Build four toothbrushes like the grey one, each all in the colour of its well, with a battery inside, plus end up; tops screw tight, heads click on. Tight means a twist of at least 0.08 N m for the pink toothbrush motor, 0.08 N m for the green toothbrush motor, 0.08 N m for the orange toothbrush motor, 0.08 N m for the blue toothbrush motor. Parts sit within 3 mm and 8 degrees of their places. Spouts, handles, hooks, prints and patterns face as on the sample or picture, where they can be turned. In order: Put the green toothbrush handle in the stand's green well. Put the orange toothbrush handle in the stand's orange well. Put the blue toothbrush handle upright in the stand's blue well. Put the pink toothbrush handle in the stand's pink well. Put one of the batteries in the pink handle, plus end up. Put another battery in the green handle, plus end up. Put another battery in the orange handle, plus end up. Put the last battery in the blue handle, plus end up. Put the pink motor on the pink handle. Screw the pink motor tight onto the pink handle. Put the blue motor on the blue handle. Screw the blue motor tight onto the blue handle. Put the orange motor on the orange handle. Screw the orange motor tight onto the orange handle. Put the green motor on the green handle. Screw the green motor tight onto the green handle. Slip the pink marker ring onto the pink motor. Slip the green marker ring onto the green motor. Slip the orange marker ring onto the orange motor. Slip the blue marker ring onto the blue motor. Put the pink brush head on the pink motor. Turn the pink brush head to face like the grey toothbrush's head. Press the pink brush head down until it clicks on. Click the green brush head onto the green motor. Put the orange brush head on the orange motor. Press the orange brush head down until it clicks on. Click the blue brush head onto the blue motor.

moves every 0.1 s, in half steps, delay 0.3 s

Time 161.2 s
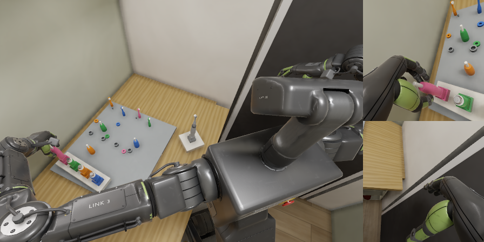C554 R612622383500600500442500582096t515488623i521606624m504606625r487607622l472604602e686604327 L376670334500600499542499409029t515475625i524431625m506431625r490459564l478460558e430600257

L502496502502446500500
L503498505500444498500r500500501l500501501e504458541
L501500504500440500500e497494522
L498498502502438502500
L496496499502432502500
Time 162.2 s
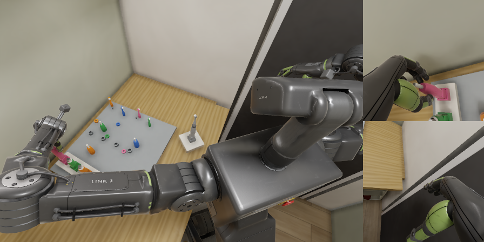C554 R612622383500600500442500582096t515488623i521606624m504606625r487607622l472604602e686604327 L376670335500600500599500510029t515475625i524431625m506431625r490460566l479461560e429589274

L504500503500432502500
L502500500500464500500
L500498498
L501496496500500500500
hold
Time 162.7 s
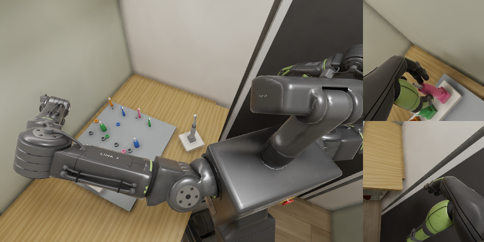C554 R612622384500600500442500582096t515488623i521606624m504606625r487607622l472604602e686604327 L376671335500600500569500572029t515475625i524431625m506431625r490460566l479461560e429589294

hold
L500500500t500494500i500504500m500504500
L500502500
Li500504500m500504500
Lt500495500i500505500m500504500
Lt500498500m500504500
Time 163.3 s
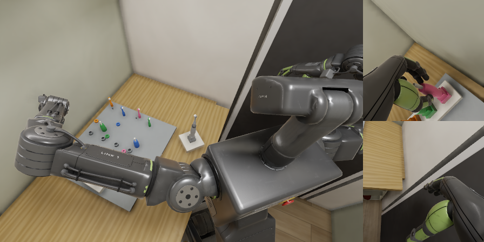C554 R612622384500600500442500582096t515488623i521606624m504606625r487607622l472604602e686604327 L376671335500600500569500572025t515473625i524433625m506433625r490460566l479461560e429589294

Lt500500499i500505500m500499500
Lt500500499i500505500m500499500
Li500505500
Lt501495499i499501499m500502499
Lt501488497i499503498m500505498r500500497l500499498
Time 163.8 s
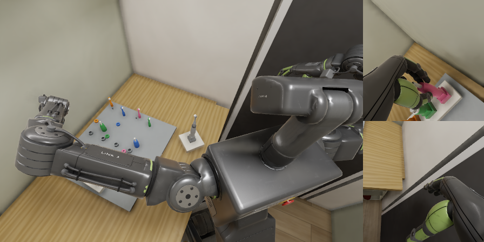C554 R612622384500600500442500582096t515488623i521606624m504606625r487607622l472604602e686604327 L376671335500600500569500572018t515470625i524439625m506435625r490460566l479461560e429589294

Lt501487497m500506498l501500497
L502498498500502500500t501488497i499505498r500500497l501499497
L502498500500512500500t501487496i499507498m499507498r500500497l501499497
L502498500500526500500t501485495i498508497m499508497r500500497
L500498498500540500500r500500497l500500498e500492462
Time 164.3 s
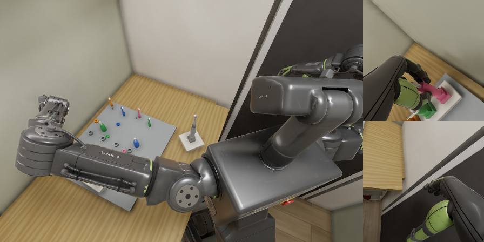C554 R612622384500600500442500582096t515488623i521606624m504606625r487607622l472604602e686604327 L376671335500600500569500572015t515468624i524440625m507436625r490460564l479461558e429589294

L500498498500548500500t501485495m500508497r500500497l500500498
L502498498500552500500i499507498l500500498
L502498500500552500500r500499497l500499498
L502498500500552500500
L502498500500552500500
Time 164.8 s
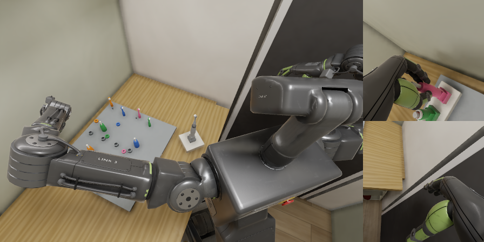C554 R612622384500600500442500582096t515488623i521606624m504606625r487607622l472604602e686604327 L376671335500600500589500546014t515467624i523441625m506437625r490460559l479460554e429588283

L502500500500552500500r499499499l500499498e504508450
L502500500500554500500
L502498500500554500500
L502498500500552500500t500485496r500499499e512482474
L502498500500552500500
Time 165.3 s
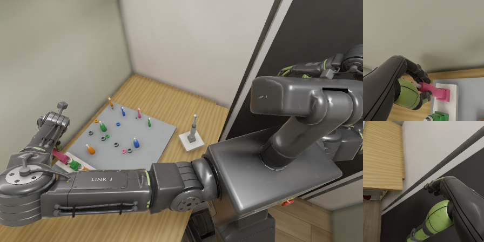C554 R612622383500600500442500582096t515488623i521606624m504606625r487607622l472604602e686604327 L376671335500600500600500499014t516467624i524441625m506437625r490458557l478459551e429591269

L502500500500552498500
L502500498500552498500t498485495
L500500498500552500500t497484494m500508497
L498500498500552500500t496482493i498509497m500509497
L498500498500554500500t496479492i498510496m500509496
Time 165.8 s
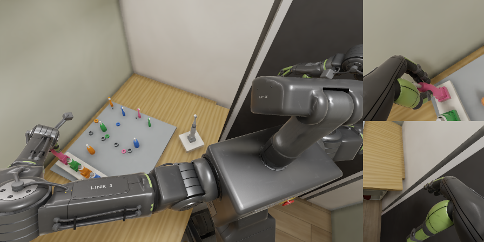C554 R612622383500600500442500582096t515488623i521606624m504606625r487607622l472604602e686604327 L377671335500600500587500451014t518467624i524441625m506437625r490457556l478458551e432588263

L500500498498554500500t495478492i498511496m500510496
L502500500498552500500
L502500500500542500500
L502500500500528500500t493479491
L502500500498520502500
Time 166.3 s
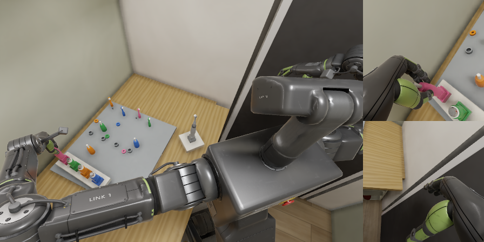C554 R612622383500600500442500582096t515488623i521606624m504606625r487607622l472604602e686604327 L376671335501600500556500417013t519467624i524440625m505438625r490457556l478458551e431598257

L500498500500498500500t491480491
L500498500
hold
hold
Lt490480492i498509497m501511495
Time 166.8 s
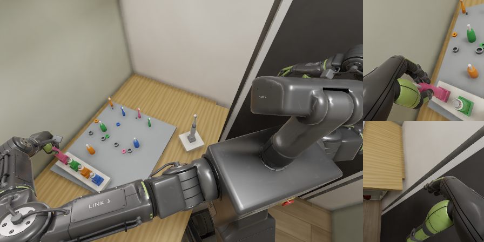C554 R612622383500600500442500582096t515488623i521606624m504606625r487607622l472604602e686604327 L377671335501600501543501410011t519466624i524442625m505438625r490457556l478458551e431600257

Lt493485494i499507497m500509496
Lt497494498i500503499m500503499
L502496500t500501500i500499500m500499500
Lt500503500i500497500m500497500
Lt499505500i500495500m500495500
Lt497513500i500485500m500487500r500502503l500501501
L502494502t497512500m501490500r500502506l501502505
L502474502t497508500m501494500r500502506l500502504
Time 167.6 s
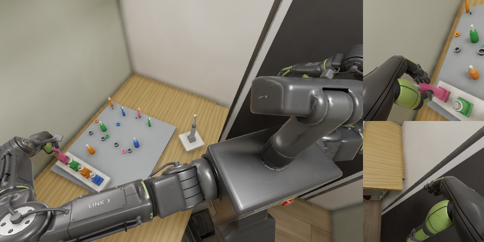C554 R612622383500600500442500582096t515488623i521606624m504606625r487607622l472604602e686604327 L377671335501600501543500410018t519469624i524439625m505435625r490457556l478458551e431600256

L502448502r500500503l501501506
L506434501500506500500r500500502
L514440504500512500500r500500502l501500504
L538464514500522500500l500500502
L569494523500530500500r500500502
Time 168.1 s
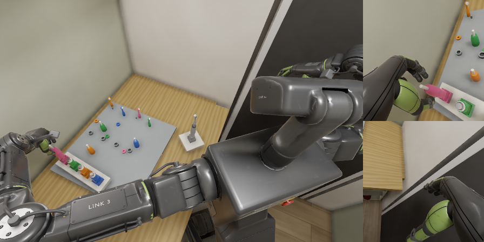C554 R612622383500600500442500582096t515488623i521606624m504606625r487607622l472604602e686604327 L377662335501600501542500409040t516481624i524426625m506425625r490460562l479461557e432598255

L594516531500538500500r500500502
L610526536498544500500r500500502
L615530539500548500500
L615532539500548500500
L615532539500548498500t499500500
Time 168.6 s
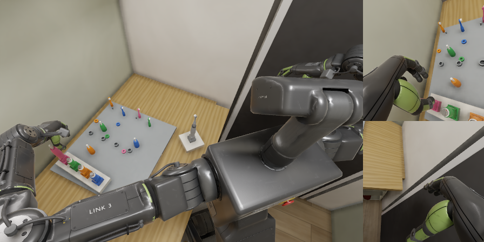C554 R612622383500600500442500582096t515488623i521606624m504606625r487607622l472604602e686604327 L396661341500600500513500401040t516481624i524426625m506425625r490460565l478461559e433597253

L613532538500546498500
L615532541500546500500
L613534538500548500500
L610534536500546500500
L602536532500542500500
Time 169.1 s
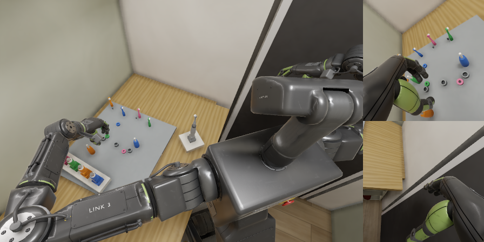C554 R612622383500600500442500582096t515488623i521606624m504606625r487607622l472604602e686604327 L428670351500600500469500405041t515481624i524426625m506425625r490460566l478461559e430605257

L577536526500534500500
L552534516500524498500
L525520508500512498500
hold
L500500500
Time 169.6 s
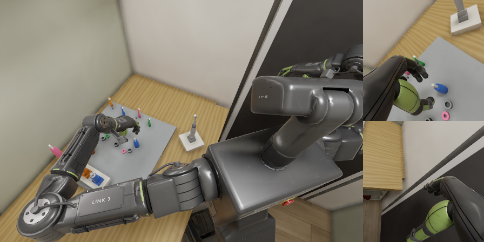C554 R612622384500600500442500582096t515488623i521606624m504606625r487607622l472604602e686604327 L451679358499600500438500422041t515481624i524425625m506425625r490460566l478461559e426622268

hold
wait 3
L498500500
hold
hold
hold
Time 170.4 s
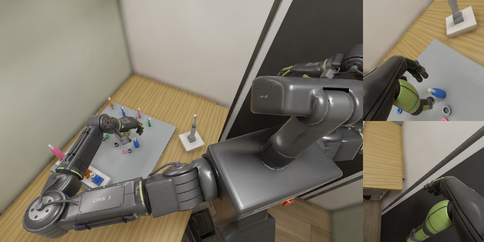C554 R612622383500600500442500582096t515488623i521606624m504606625r487607622l472604602e686604327 L452681359500600500437500423041t515481624i524425625m506425625r490460566l478461559e426623268

L502526500t500496500i500503500m500504500
L502552500
L502562500i500503500m500504500
L502554502t500497500i500503500m500504500
L500536500i500503500m500504500
L500516500t500497500i500503500m500504500
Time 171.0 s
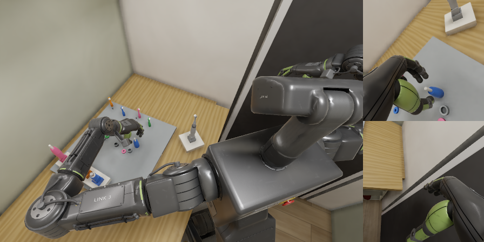C554 R612622383500600500442500582096t515488623i521606624m504606625r487607622l472604602e686604327 L452688359500600500437500423034t515478624i524428625m506429625r490460566l478461559e426626269

L500506500t500497500i500503500m500504500
Li500503500m500504500
Lt500497500i500503500m500504500
Lt500502500i500503500m500504500
Li500503500m500504500
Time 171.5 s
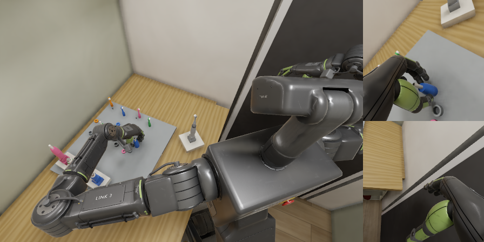C554 R612622383500600500442500582096t515488623i521606624m504606625r487607622l472604602e686604327 L452695359500600500437500423026t515474624i524432625m506435625r490460566l478461559e427629270

Li500503500m500504500
Li500498500m500504500
Lm500504500
Lm500505500
Lt500497500i500501500m500501499
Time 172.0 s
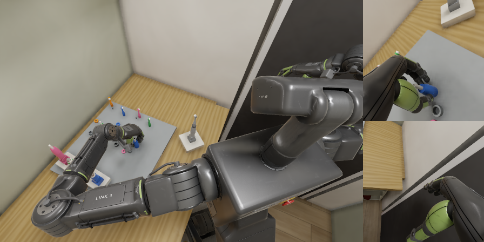C554 R612622383500600500442500582096t515488623i521606624m504606625r487607622l472604602e686604327 L452695359500600500437500423022t515475624i524437625m506441625r490460566l478461559e427629270

Lt500491499i499504500m500502499r500500498l500500499
Lt501489498m500502498r500500497l501500497
Lt500490498i499504499m500505498
Lt500491498i500504499m500507497r500500497
Lm500508497r500500497l501500498
